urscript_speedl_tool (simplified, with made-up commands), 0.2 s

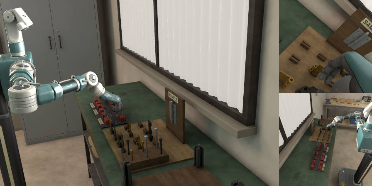R -161 569 1344, 1 100 0, 95 -1 32, 16, tips 15 31 124, 24 63 126, 7 63 126, -10 40 66, -22 39 60. Base. Camera 1490, -2 33 95, 100 6 0

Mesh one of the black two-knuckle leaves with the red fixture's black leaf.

speedl(in_tool([-0.016, -0.004, 0.033, 0.00, 0.00, 0.00]), a=5)
rq_move(212)
set_thumb([0.000, 0.000, 0.000])
set_index([0.000, 0.000, 0.000])
set_middle([0.000, 0.000, 0.000])
set_ring([0.000, 0.000, 0.000])
set_little([0.000, 0.000, 0.000])
set_base([0.000, 0.000, 0.00])
